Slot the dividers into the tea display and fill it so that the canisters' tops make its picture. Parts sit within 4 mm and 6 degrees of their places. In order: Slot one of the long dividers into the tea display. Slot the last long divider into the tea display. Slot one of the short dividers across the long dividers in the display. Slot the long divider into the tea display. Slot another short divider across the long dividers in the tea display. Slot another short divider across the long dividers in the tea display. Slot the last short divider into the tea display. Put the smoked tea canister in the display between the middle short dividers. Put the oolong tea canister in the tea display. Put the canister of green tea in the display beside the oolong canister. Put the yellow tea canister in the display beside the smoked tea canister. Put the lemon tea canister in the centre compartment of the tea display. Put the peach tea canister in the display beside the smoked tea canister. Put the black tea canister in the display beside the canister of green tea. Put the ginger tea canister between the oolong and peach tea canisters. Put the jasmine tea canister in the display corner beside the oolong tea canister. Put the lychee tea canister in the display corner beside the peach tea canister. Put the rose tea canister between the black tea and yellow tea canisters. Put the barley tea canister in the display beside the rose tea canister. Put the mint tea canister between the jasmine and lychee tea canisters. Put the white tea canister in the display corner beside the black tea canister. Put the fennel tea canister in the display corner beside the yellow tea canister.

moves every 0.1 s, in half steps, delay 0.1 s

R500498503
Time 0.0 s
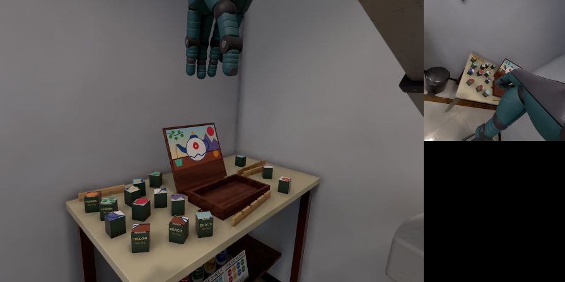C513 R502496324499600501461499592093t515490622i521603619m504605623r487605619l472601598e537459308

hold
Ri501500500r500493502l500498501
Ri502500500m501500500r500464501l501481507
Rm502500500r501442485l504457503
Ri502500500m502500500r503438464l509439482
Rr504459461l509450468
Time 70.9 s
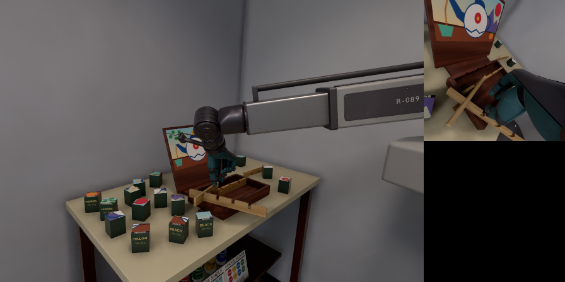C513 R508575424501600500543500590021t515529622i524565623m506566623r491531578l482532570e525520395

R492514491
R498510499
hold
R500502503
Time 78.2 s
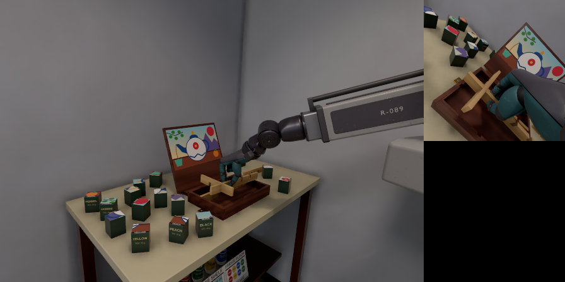C513 R520582438493599508418490556004t515539622i523559622m506556623r492528564l483531556e570527413

R504510505500492500500
R502510504
hold
R502502501
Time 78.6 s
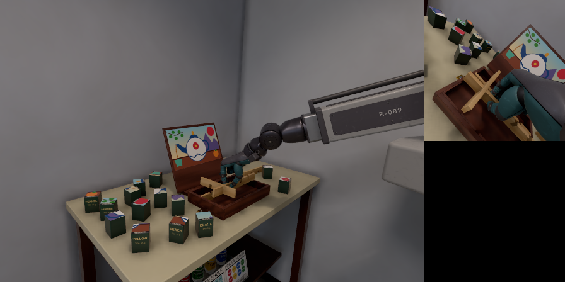C513 R520584439493599507414490551004t515539622i523559622m506556623r492528564l483531556e572529416

hold
R500500503
hold
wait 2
R500500500501502498500
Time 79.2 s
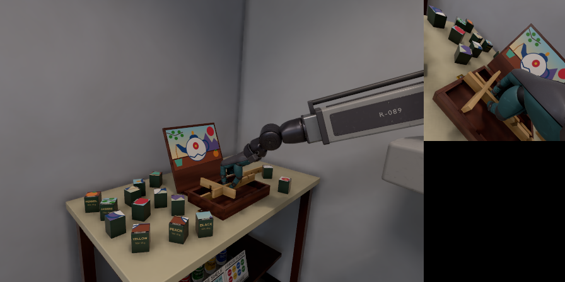C513 R520584439493599507414490551004t515539622i523559622m506556623r492528564l483531556e572529416

R499502502501506496500
R497504500500508493500
R497504500500508493500
R497502500500506493500
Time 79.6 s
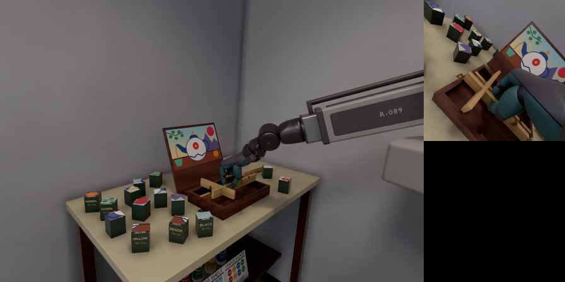C513 R520585439496600508416492554004t515539622i523559622m506556623r492528564l483531556e570529415

R499500502
R500500503500502497500i500494498m499487493
hold
hold
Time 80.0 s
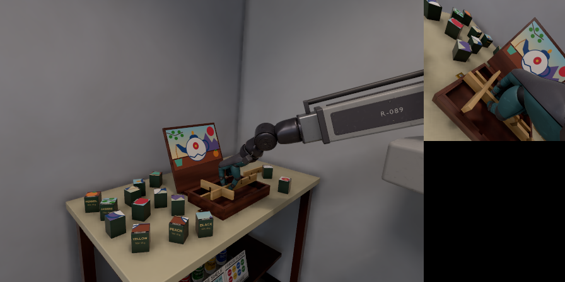C513 R520585438500600508417495556004t515539622i523559622m507556623r492528564l483531556e568529414

hold
hold
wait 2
R500500500
hold
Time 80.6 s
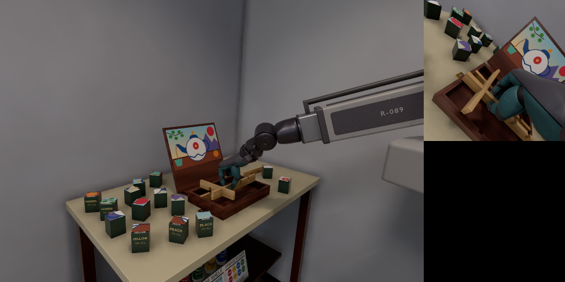C513 R520586438500600508418495556004t515539622i524559622m508556623r492528564l483531556e568529414

R500500503
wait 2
R502498501500502500500
R502496501501504498500
R500496503502506497500
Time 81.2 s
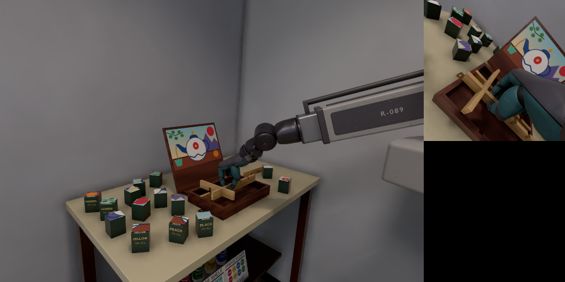C513 R520586438500600508418495557004t515539622i524559622m508556623r492528564l483531556e567529414

R500498503502506497500
R499500502500504497500
R499500502500502497500t500517492i499495499m497486492
R500500503
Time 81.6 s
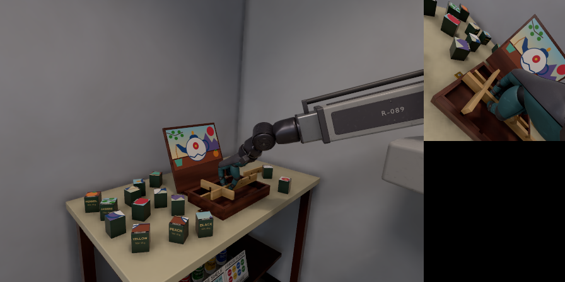C513 R520585438502600509420496560004t515539622i524559622m508556623r492528564l483531556e566528413

hold
Rm502488493
R502502501
hold
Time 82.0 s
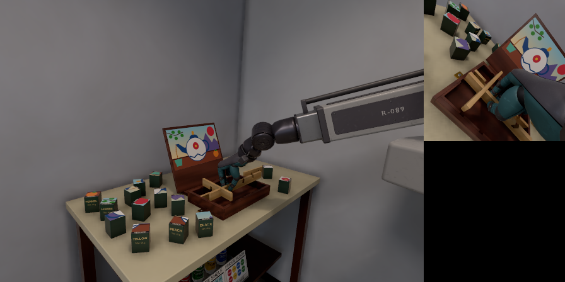C513 R520585438503600509420497560004t515538622i523560622m504555622r492528564l483531556e565528413

hold
R500498503
R500498503500502500500
hold
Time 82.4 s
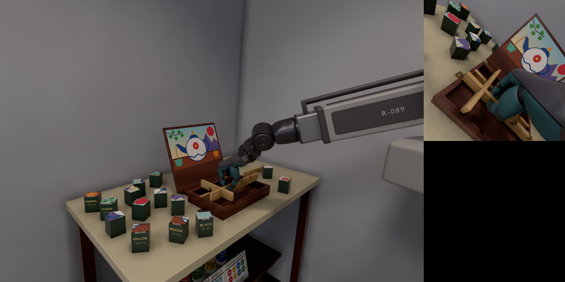C513 R520586438503600509420497560004t516538622i524559622m509556622r492528564l483531556e565529412

hold
R502498504498498503500
R504496505497496508500
R505496506496496509500
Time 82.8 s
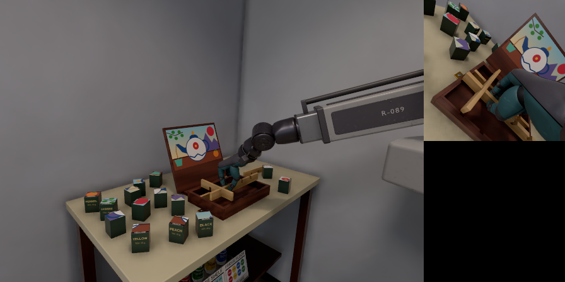C513 R520586439502600508420496560004t516538622i524559622m509556622r492528564l483531556e566529413

R504498505495498506500
R502500504496500505500
R502502504496500505500m496486493
R500500503498498503500
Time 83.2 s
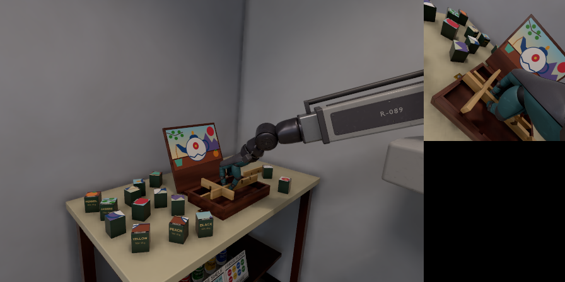C513 R520585439497600506420494559004t516538622i524559622m509556622r492528564l483531556e568529414

R500500503
R502500501497502500500m499488494
R504502501497504500500
R503500502499502502500
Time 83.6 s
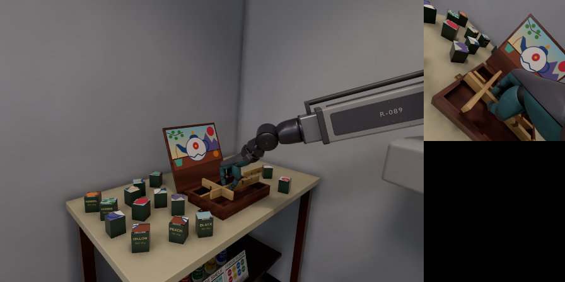C513 R520586439496600504420494559004t515539621i524559622m504556622r492528564l483531556e569529415

R500500503499498502500
hold
R502500504
R502500504499500502500
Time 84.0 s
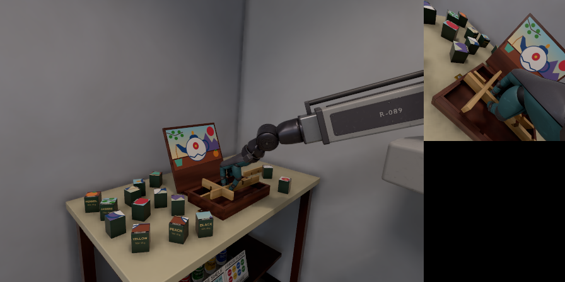C513 R520586439495600503420494559004t515539621i523559622m504556622r492528564l483531556e569529415

hold
hold
R500498500500498500500
R500498500499496502500
R500498500499496502500
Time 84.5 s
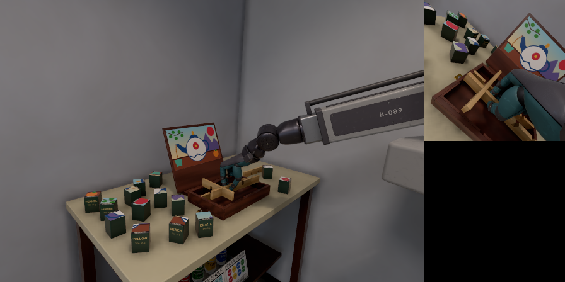C513 R520586439495600503419494559004t515539621i523559622m504556622r492528564l483531556e570530416

R500498500499496502500
R500500503499496502500
R502500504499496502500
R500500503499496502500t500517493i499493498
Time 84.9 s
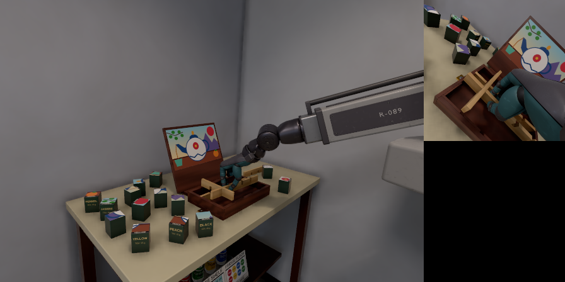C513 R520586439493600502418493556004t515539621i523559622m504556622r492528564l483531556e570530416

hold
R500500503499496502500
hold
hold
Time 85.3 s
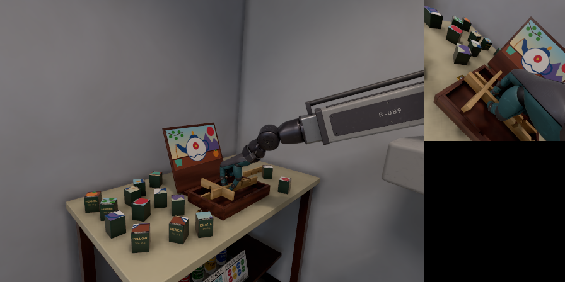C513 R520586439492600502416493554004t515538622i523559622m504555622r492528564l483531556e571530417

R503498502498502499500
R503500502497504500500
hold
hold
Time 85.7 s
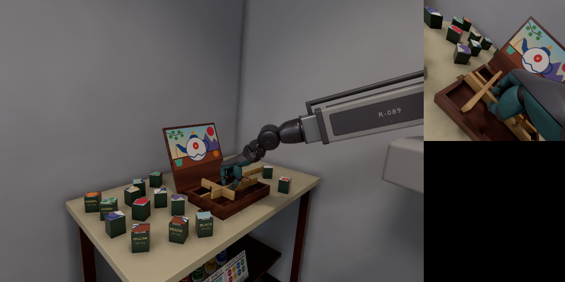C513 R520586439492600501417493555004t515538622i523559622m504555622r492528564l483531556e571530417

hold
hold
R500498500500498497500
R500498500496498495500
R500498500496498495500
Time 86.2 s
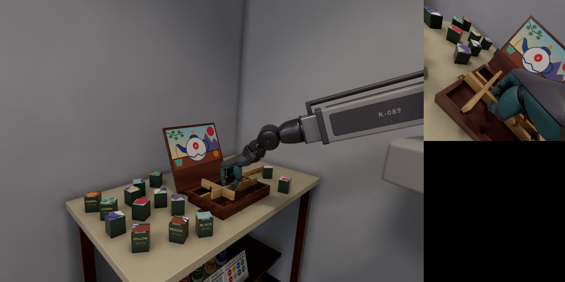C513 R520586439493600500417494555004t515538622i523559622m504555622r492528564l483531556e571530417

R500500503498498496500
R499500502500500497500t499517493
R499500502500500497500
R500502503
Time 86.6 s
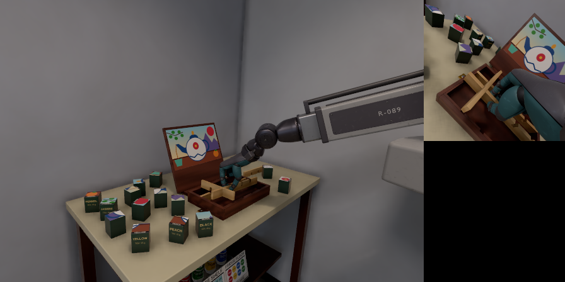C513 R520586438496600499416497554004t514538622i523559622m504555622r492528564l483531556e570529418

R500502503501500498500
R500502503
hold
R502500504498500499500
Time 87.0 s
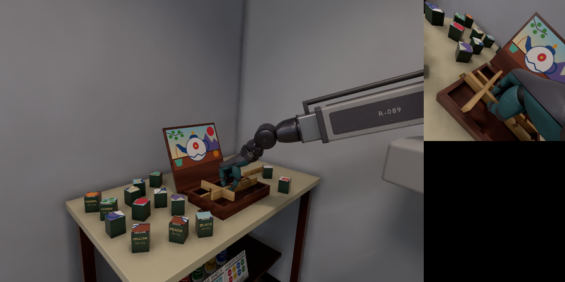C513 R520587438497600499416498554004t514538622i523559622m504555622r492528564l483531556e569529418

R502500504
hold
R502500504
hold
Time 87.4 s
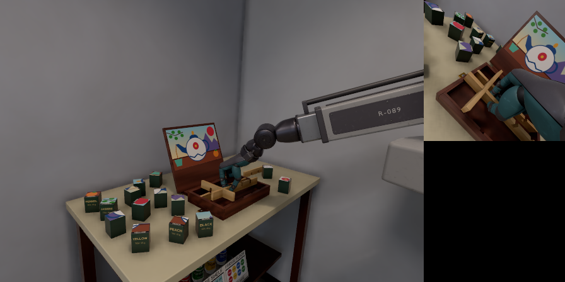C513 R520587439498600499416499554004t514538622i523559622m504555622r492528564l483531556e569529418

hold
hold
R500496503500500503500
R502492501499500504500t498517492i498492498
hold
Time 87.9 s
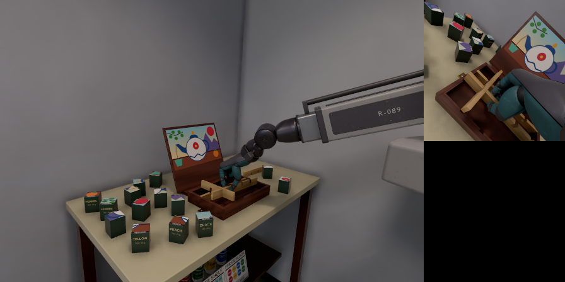C513 R520587439497600499416498555004t514538622i523559622m504555622r492528564l483531556e569529418

R500496500
R500500500
R500502500501500498500
hold
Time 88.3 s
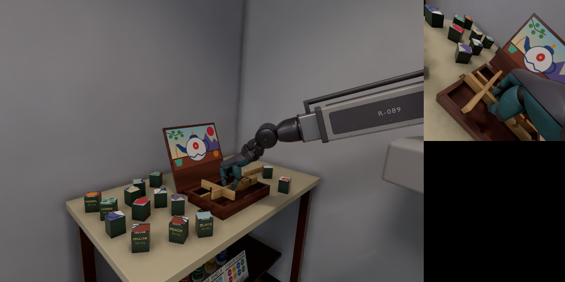C513 R520586438496600498416497555004t514538622i522558622m504555622r492528564l483531556e570529418

R499502502501500498500
R500502503
R500502503500500497500
R502500504
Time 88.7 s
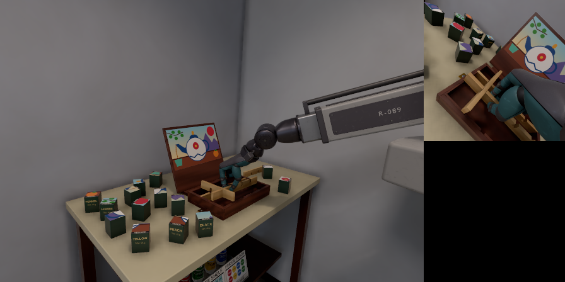C513 R520587438497600499416498555004t514538622i522558622m504555622r492528564l483531556e569529418

R501500506
hold
R502500504
hold
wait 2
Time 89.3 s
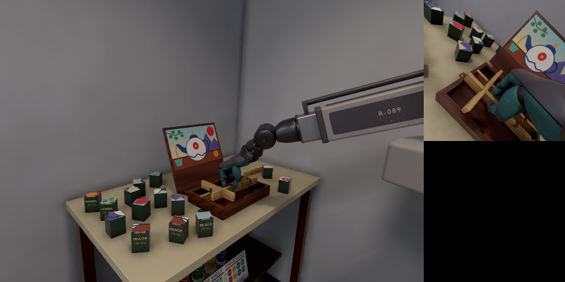C513 R520587439498600499416499555004t514538622i522558622m504555622r492528564l483531556e569529418

hold
R500500503
R500500500498498499500
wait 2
R499498502497500500500
hold
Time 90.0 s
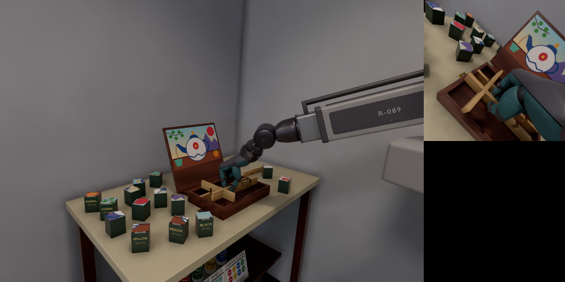C513 R520587439498600498416500554004t514537622i522558622m504555622r492528564l483531556e568529418

hold
R502500501
hold
hold
hold
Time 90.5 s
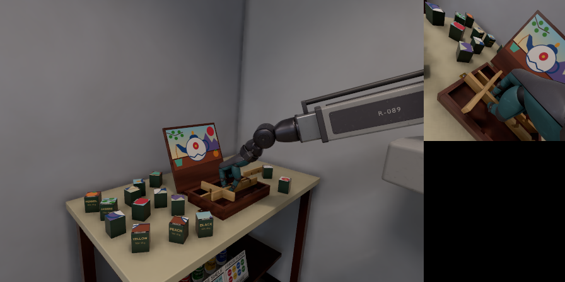C513 R520587438498600497416500554004t514538622i522558622m504555622r492528564l483531556e568529419

R500500503501500498500
R501500506
R501500506500500497500t498518492m502490495
R501500506500500497500
hold
